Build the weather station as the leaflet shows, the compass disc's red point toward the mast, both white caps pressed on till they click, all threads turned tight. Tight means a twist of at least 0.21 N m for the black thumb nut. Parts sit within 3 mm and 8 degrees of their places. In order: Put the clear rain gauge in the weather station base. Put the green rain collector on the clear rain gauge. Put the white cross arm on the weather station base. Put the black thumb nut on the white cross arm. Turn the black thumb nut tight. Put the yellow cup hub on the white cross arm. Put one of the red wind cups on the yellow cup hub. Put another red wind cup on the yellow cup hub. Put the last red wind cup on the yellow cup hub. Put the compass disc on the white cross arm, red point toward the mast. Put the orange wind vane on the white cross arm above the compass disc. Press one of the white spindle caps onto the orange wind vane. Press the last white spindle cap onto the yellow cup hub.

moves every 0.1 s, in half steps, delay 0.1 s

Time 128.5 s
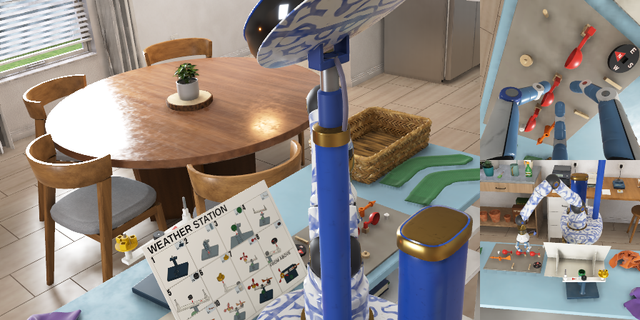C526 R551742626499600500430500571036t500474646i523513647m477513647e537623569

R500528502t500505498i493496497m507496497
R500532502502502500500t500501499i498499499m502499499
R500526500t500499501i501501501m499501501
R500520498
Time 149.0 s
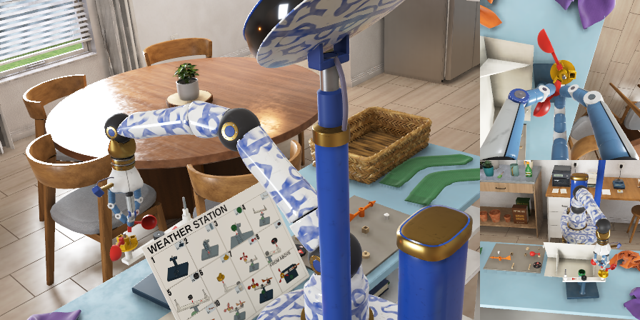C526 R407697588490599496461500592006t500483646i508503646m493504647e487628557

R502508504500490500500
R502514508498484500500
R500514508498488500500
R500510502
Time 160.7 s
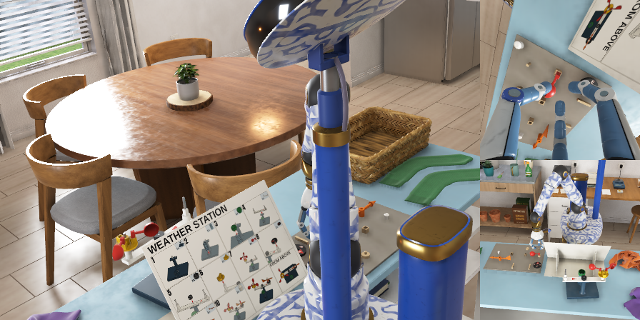C526 R532736609499600499433501574032t500476647i521512646m479512647e535611554

R498526500
R498508500
hold
R500500500
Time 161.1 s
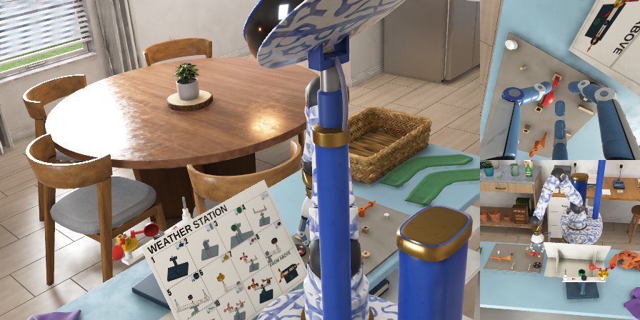C526 R532741609499600499432500574032t500476647i521512646m479512647e536614558

R500502500500498500500t500499500i501501500m499500500
R502516500502496498500
R502530500502496498500
R502534500
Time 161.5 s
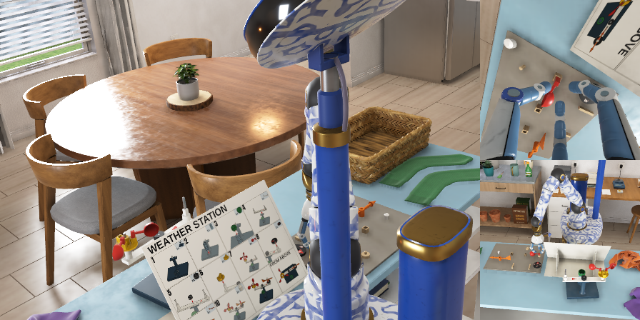C526 R532743609500600500431500572033t500475647i522512646m479512647e536615559

R500530498500498500500
R500522498
R500516500
hold
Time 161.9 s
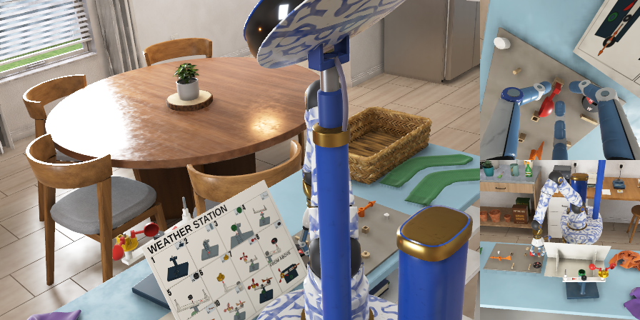C526 R532749608500600500430500572034t500475647i522513646m479512647e536618564

R500502500
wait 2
Rt500505500i496498500m505497500
hold
Rt500505500i496498500
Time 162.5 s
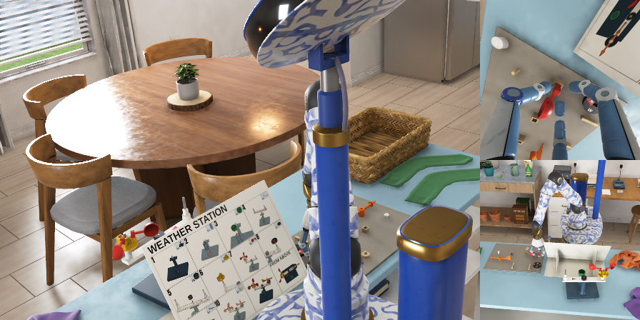C526 R532750609500600500430500572033t500476647i521512646m479512647e536618565

Rt500505500i496497500m505497500
Rt500505500i496497500m505497500
Rt500505500i496497500m505497500
Rt500501500i496498500m505497500
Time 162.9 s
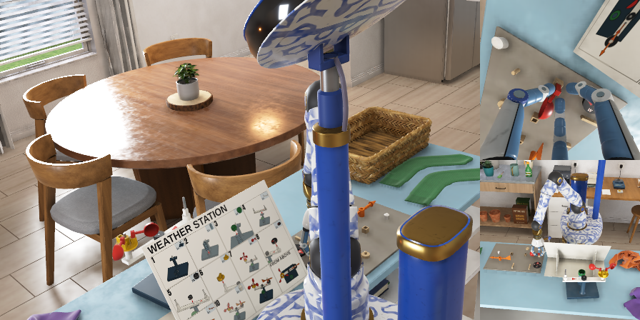C526 R532750609500600500430500572020t500483647i516509647m485508647e536618565

Ri496498500m505497500
Ri496498500m505497499
Ri495498500m505497499
Ri495497500m501499499
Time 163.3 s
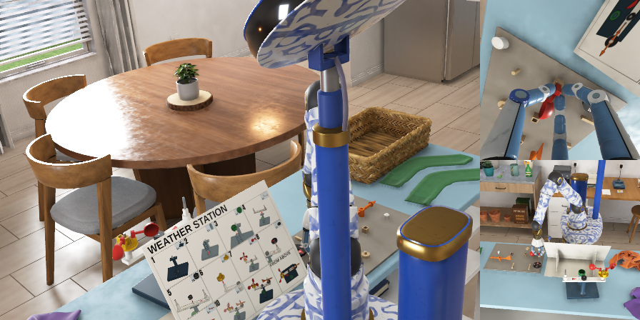C526 R532750609500600500430500572012t500483647i512507647m491505647e536618565

Ri495497500
Rt500502499i499499499m502499499
Rt500507497i495497496m508496496
Rt500510496i491495494m512493494
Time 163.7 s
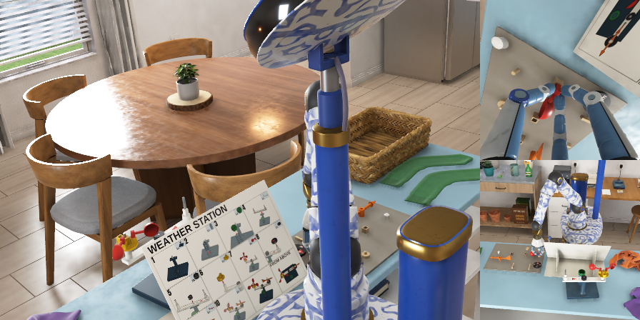C526 R532750609500600500430500572009t500483647i509505647m491505647e536618565

hold
Ri492494495
Rt500509496m509494495
hold
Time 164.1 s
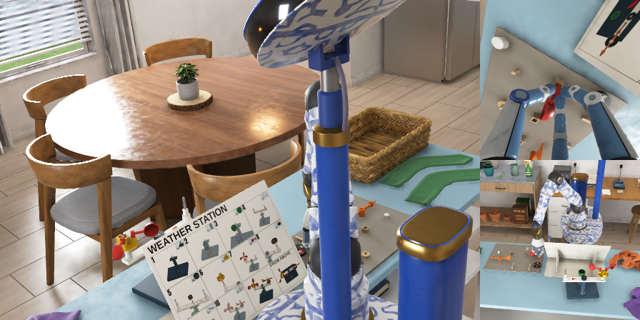C526 R532750609500600500430500572006t500484647i507505646m494504646e536618565

hold
R498478500
R498454500
R498434500502492500500t500510495m509493494
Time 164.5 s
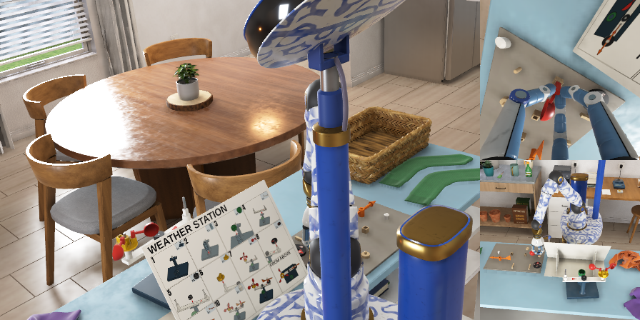C526 R532747609500600500430500572006t500484647i507505646m494504646e536617563

R500418500500482500500t500511495i493494495m509492493
R500398498500476500500t500512494i491493494m510491492
R500386498500472500500i490492493m511490492
R498380498500472500500m510490492
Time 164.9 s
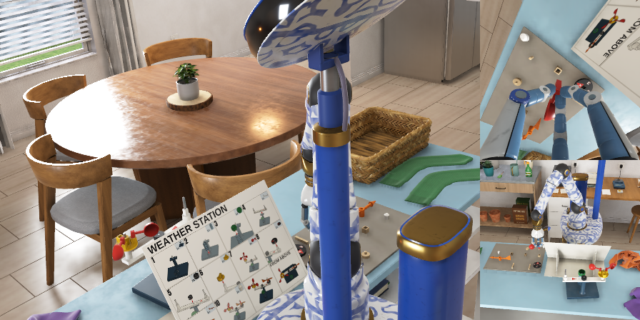C526 R532727608500600502421499561005t500484647i507504646m494504646e536609550

R492382498500472500500
R478384493500470500500
R463388486498470500500
R443402479498472500500
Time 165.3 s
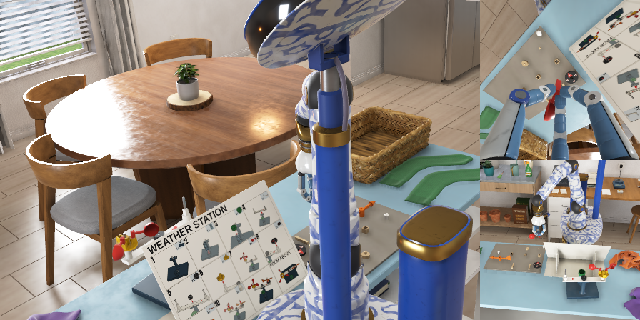C526 R529701607500600503409499542005t500484647i507504645m494504646e533603534

R423416474500472500500
R406438467500470502500i491493494m509490493
R396458462498470502500
R392476462498472500500
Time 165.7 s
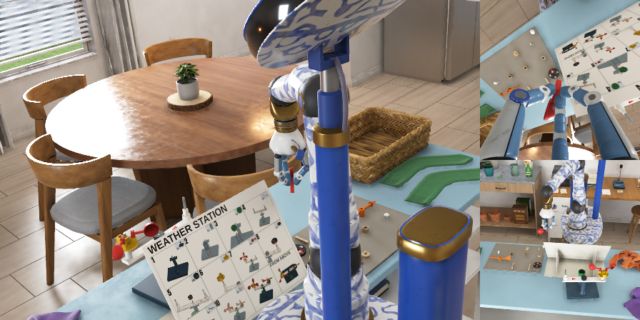C526 R511685600500600503402499522005t500484647i507504645m494504646e529601522

R388488462500472500500
R384492462500472502500
R384494466500472502500
R383494472500470502500
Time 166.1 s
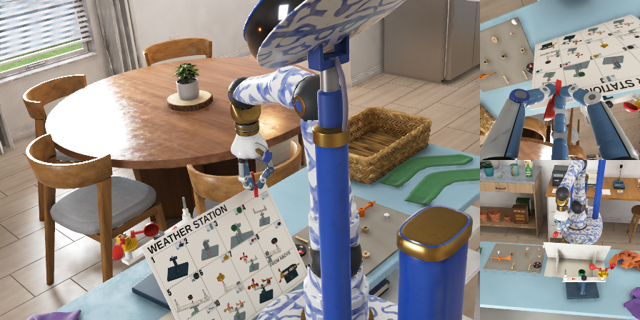C526 R486682592500600504400500501005t500484647i507504645m494504646e527601520

R381494478500470502500
R381494484502472502500t500513494i492493495m509489493
R378494490502470502500e470518571
R380494494500470502500
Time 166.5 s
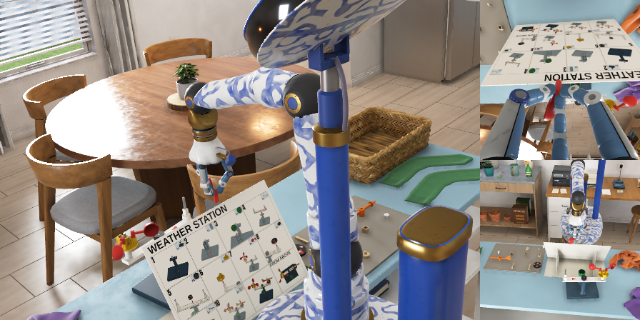C526 R464680587499600504402500481005t500484647i507504645m494504646e522603529

R380496500500472502500
R378496504502472502500
R377496508502470502500
R379500510502470502500
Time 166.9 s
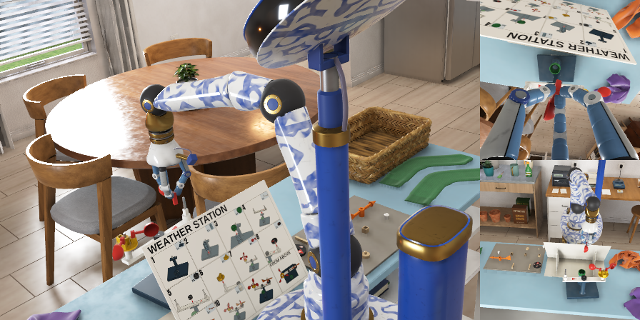C526 R434679586498600504409500458005t500484647i507504646m494503646e511610546

R379510510502472502500
R381528510502472502500
R391546510502472504500
R415568508502472504500t500513493i493494495m508488492
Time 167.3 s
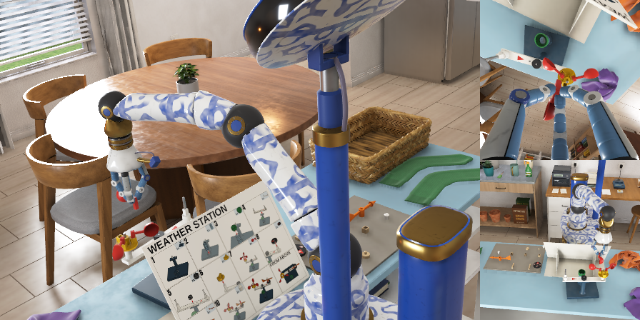C526 R409682588497600503420499439005t500484647i507504646m494503646e489626556

R442582507504474502500
R470568504504482502500
R490550503502488502500
R500526502
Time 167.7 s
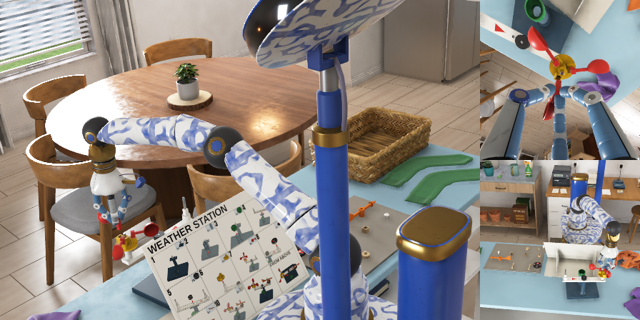C526 R398697588496600503431499427005t500483647i507504645m494503646e477638558

hold
hold
R500500500
Ri494494496m508488493
R500508500504508504500
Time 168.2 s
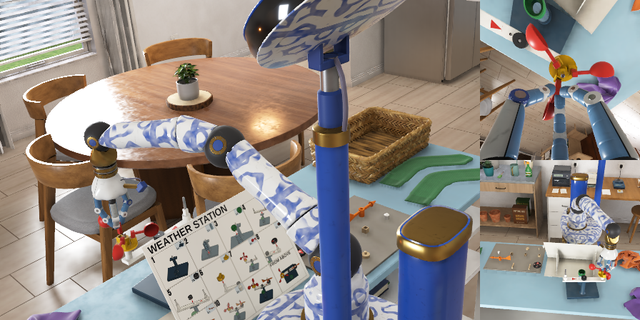C526 R398699589495600504433499426005t500483647i507504645m494503646e478638559

R500514498510514509500
R500512498508510506500
R500508500
R500508502
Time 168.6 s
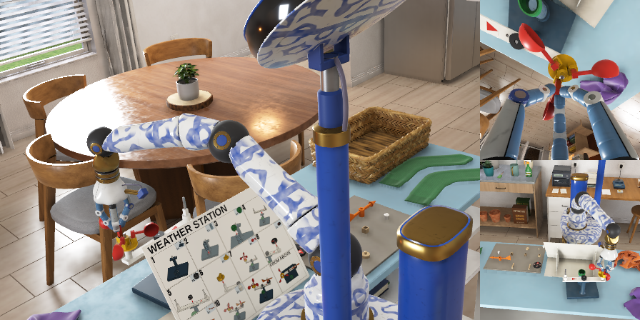C526 R397702588491599508428499431005t500483647i507504645m494503646e480635558

R500508502
hold
R500500500
hold
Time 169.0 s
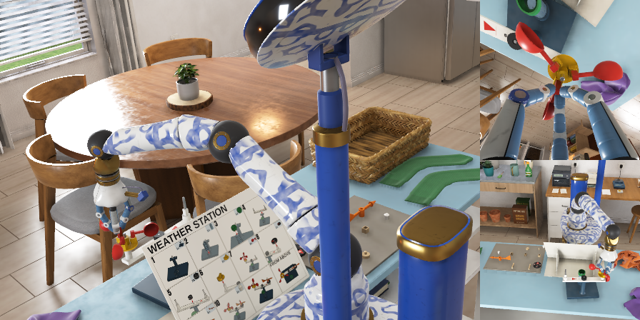C526 R397703589491599508428499431005t500483647i507504645m494503646e480635559

hold
hold
R498512500500500498500t500514493i495494497m508489493
R498522502498500496500
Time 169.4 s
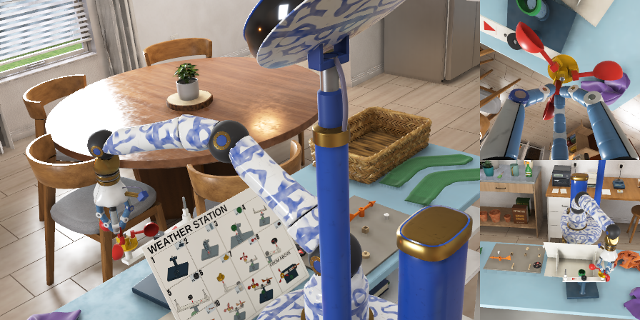C526 R397703588491599508428499431005t500483647i507504645m494503646e480635559

R498516502498500496500
hold
hold
Rt500512495i496495497m507492495
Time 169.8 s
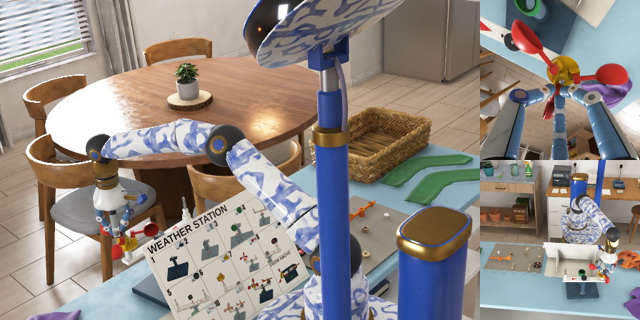C526 R397706589494600507428501431005t500483647i507504646m494503646e478638559

R502500502t500504498i498498499m503496498
Rt500499500i501500500m499500500
Rt500499500i501501500m499500500
R500498500t500499500i502501500m498501500
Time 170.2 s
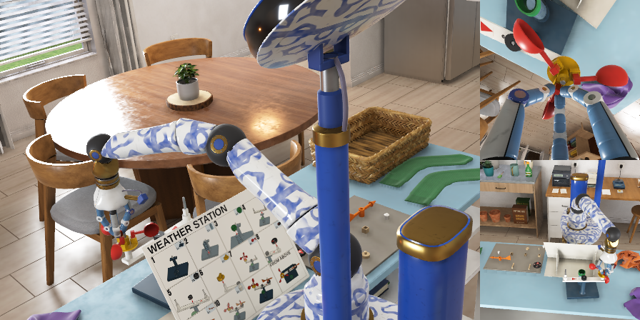C526 R397706589494600508428501431007t500482647i507504646m493504646e479638559

R500494500t500498500i503501500m498501500
R500486500t500495499i506503500m494503499
R500480500t500492499i511506500m488507500
R500484498t500495500
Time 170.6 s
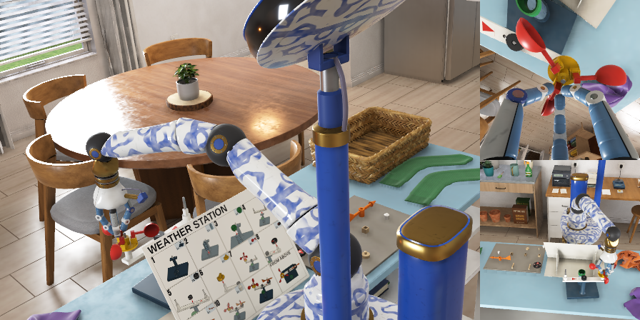C526 R397705589493599508428501431013t500479647i510506646m491505646e479637559

Rt500499500i507504501
Rt500503500
hold
R502498502t500498500i504502500m497502500
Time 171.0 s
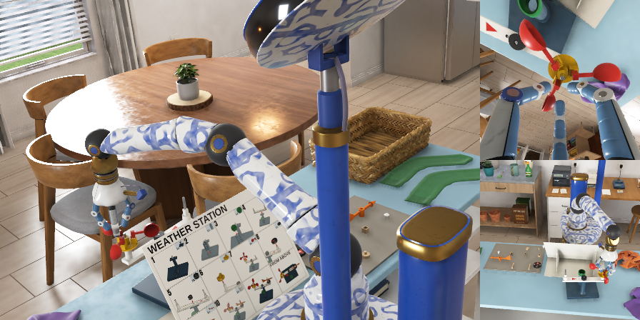C526 R397703589494600508428501431030t500475647i519511646m480511646e479637558

R500484502t500491500i508505500m492505500
R502466502t500485500i513507500m488508500
R513450511500502500500t500485500i513508500m487508500
R529440526498504500500
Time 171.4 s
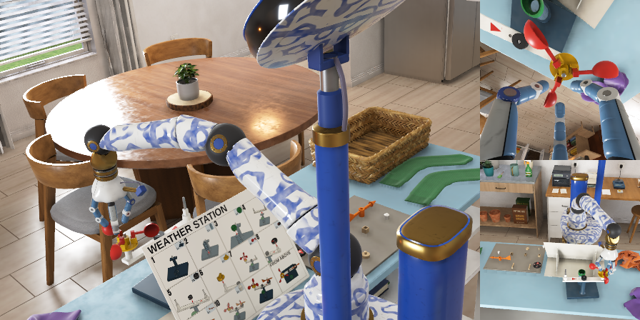C526 R397699589494599508428501431045t500469647i526515647m474515646e479636558

R556458549498504498500
R579484568498504498500t500499500
R588510579498506498500
R588524579498506498500e560490537
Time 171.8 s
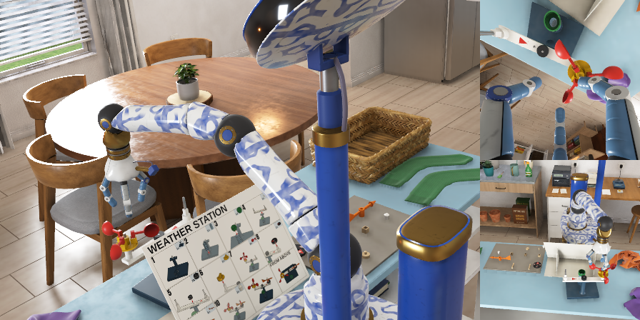C526 R408691599494600507426500433066t500459647i535521647m465521646e486632561

R586532577498504498500
R586534575498504498500
R584536575498506500500
R584538575498506500500
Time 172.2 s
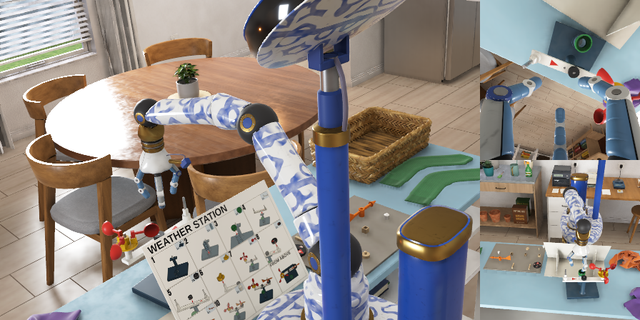C526 R427697616495600506423500436066t500459647i535521647m465521646e498630568

R588538573498504498500
R593536567498504498500
R595538559498506498500
R599540553
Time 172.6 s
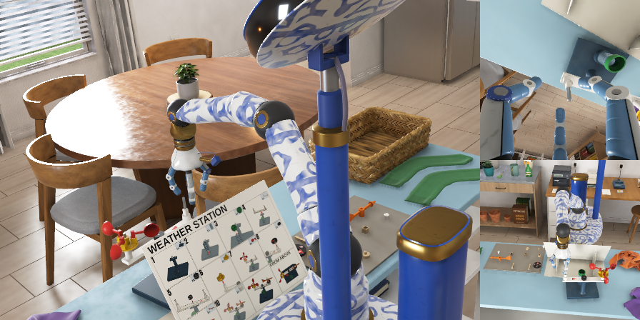C526 R446705632496600504421500439066t500459647i535521647m465521646e508632575

R602538543498504500500
R606538534498506500500e561500513
R611540526500506498500e564496507
R609538516498506498500
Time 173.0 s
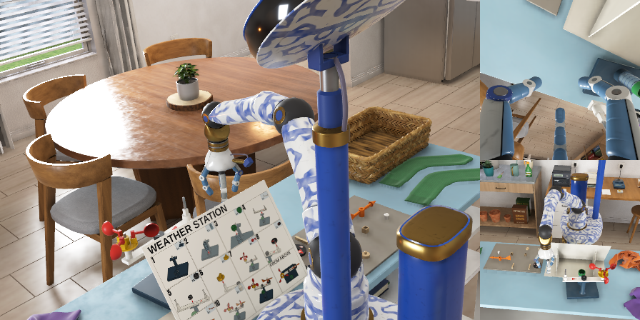C526 R469714643496600503419499442066t500459647i535521647m465521646e520633578

R610538508
R610538502498504498500
R612538498498506498500
R612538496498506500500
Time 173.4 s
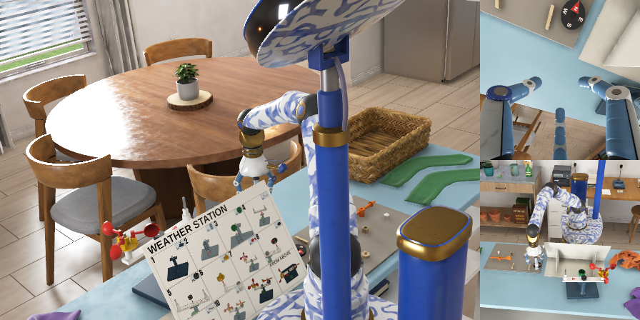C526 R493723645498600502417499445066t500459647i535521647m465521646e533631578

R611542492498506500500
R603546483498504498500
R580554462498504498500
R553562439498506498500
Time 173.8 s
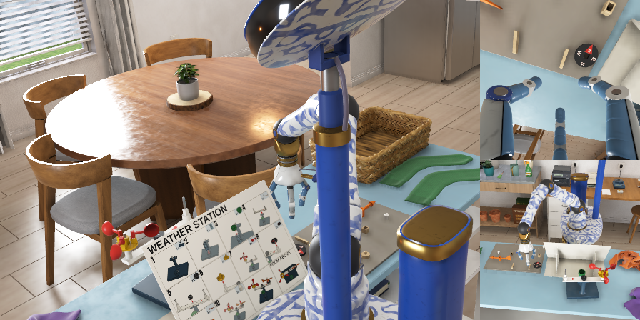C526 R514731644498600501415499448066t500459647i535521647m465521646e545631576

R506556428498506498500
R468544430
R459530446498502500500
R470518464498502500500
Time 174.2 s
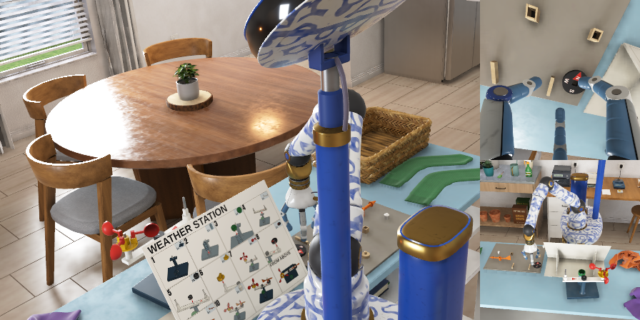C526 R522744631499600500413499451066t500459647i535521647m465521646e546628573

R485506483
R494500496
hold
hold
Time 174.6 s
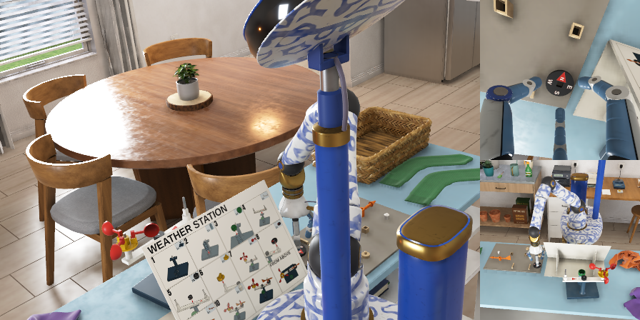C526 R516747624499600499412499452066t500459647i535521647m465521646e544627573

R498514500
R498530500502500500500
R498532502
R500528500
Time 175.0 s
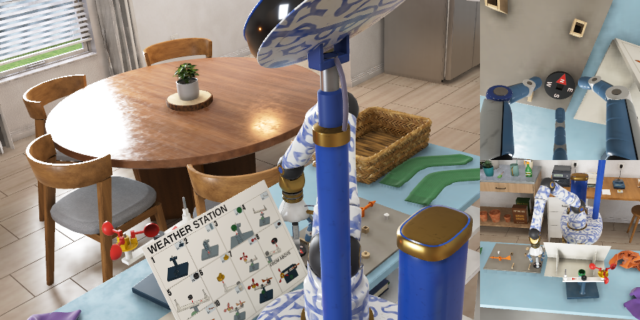C526 R516751624499600500412499452066t500459647i535521647m465521646e543629575

R502520500
R500516500
hold
R500502500
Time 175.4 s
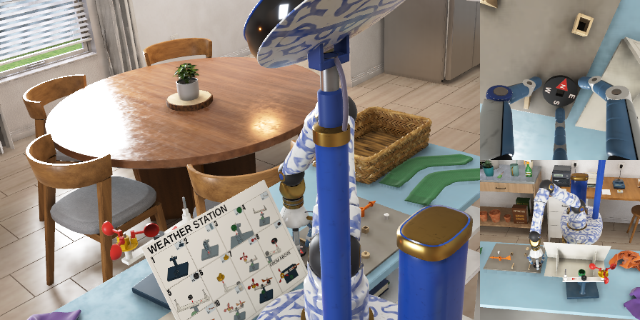C526 R516755625499600500412499452066t500459647i536521646m465520646e543632577

hold
Rm499500501
Rt500503500i498499500m502499500
Rt500505500i496498500m504498500
Rt500505500
Rt500505500i496498500m504498500
Rt500505500i496497500m504498500
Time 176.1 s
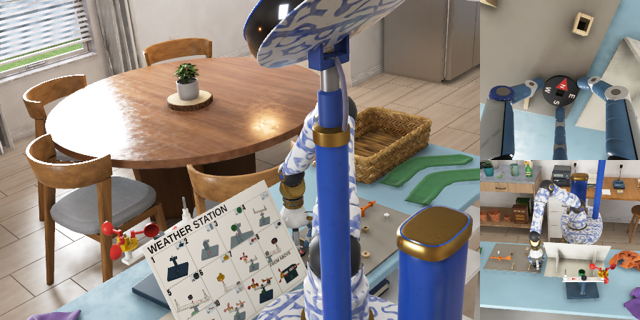C526 R516755625498600500412499452060t500463647i534520646m467519646e543632577

Rt500505500i496497500m504498500
Rt500502500i499499500m504498500
Rt500502499i497498499m502498499
Rt500506498i493496498m506496498
hold
Rm506496499
Ri493496499
Rm506496499
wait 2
R500488500
